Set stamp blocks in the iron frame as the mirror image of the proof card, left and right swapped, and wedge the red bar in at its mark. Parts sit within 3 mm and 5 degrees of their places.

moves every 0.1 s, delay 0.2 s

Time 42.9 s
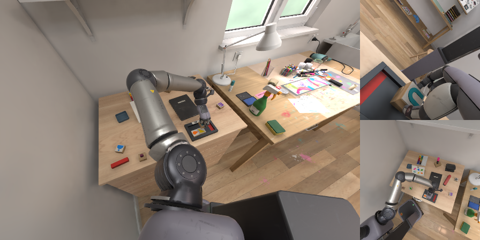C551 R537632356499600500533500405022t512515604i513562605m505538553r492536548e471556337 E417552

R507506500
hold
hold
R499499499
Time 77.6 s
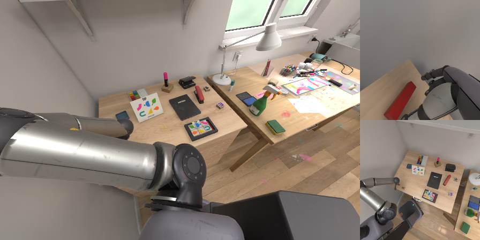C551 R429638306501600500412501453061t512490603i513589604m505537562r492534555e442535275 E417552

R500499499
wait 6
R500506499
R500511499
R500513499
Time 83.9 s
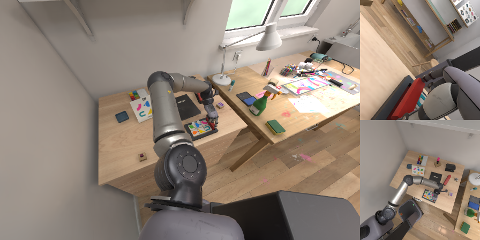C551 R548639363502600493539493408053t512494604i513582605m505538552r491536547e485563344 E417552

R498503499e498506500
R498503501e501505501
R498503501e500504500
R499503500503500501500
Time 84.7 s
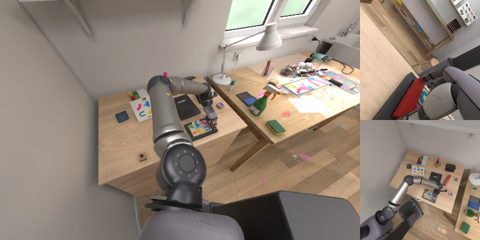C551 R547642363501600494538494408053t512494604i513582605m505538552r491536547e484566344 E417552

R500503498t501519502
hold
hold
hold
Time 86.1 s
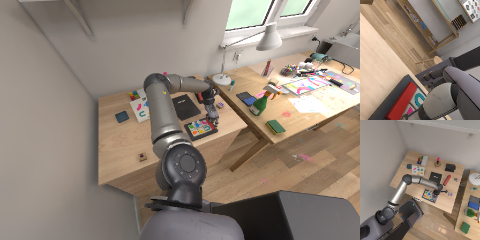C551 R547635362499600499538500408060t513490603i513587604m505538553r492535548e481563343 E417552

R484469491500500501500m500500504
hold
Rr500500501
R500499500
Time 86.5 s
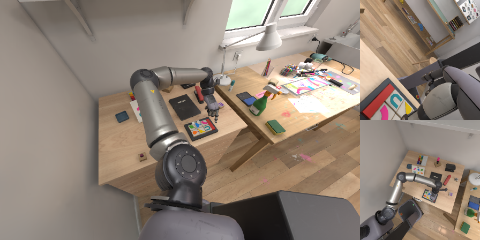C551 R542618360499600500538500408061t513489603i512589604m505536561r492534554e473557338 E417552

hold
hold
hold
hold
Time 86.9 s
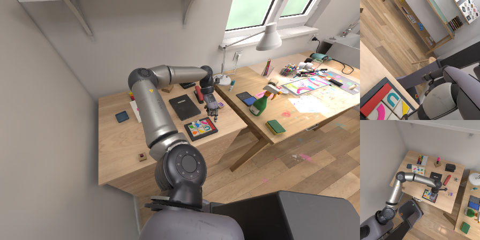C551 R542617360499600500538500408061t513489603i512589604m505536562r492534555e472556338 E417552

hold
hold
hold
hold
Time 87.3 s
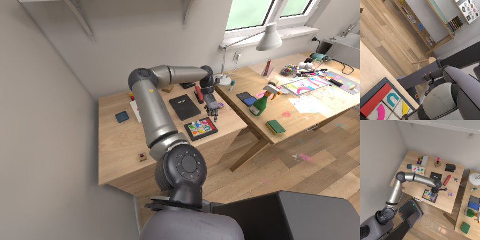C551 R542617360499600500538500408061t513489603i512589604m505536562r492534555e472556338 E417552

hold
hold
hold
hold
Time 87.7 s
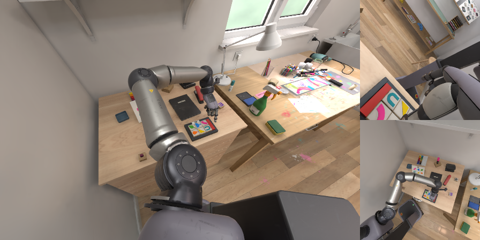C551 R542617360499600500538500408061t513489603i512589604m505536562r492534555e472556338 E417552

done
